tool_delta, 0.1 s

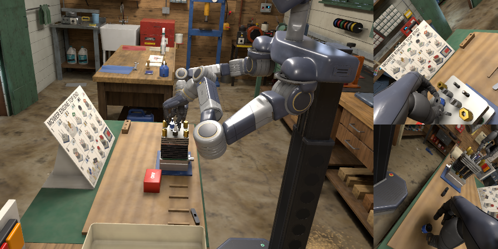R 18 661 1535, 0 100 0, 2 0 -100, 19, tips 15 23 124, 15 70 126, 6 44 75, -10 40 66, -21 39 60. L -28 520 1174, -2 100 0, 97 2 -24, 6, tips 16 -32 124, 16 -62 125, 6 -45 62, -10 -42 56, -22 -41 51. Base. Camera 722, 2 41 91, 100 -6 0

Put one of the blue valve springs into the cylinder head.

R501500514t500500500i500500500m500500500l500500500 L500501499500500500501t500501500i500499500r500500500l500500500 B500500500
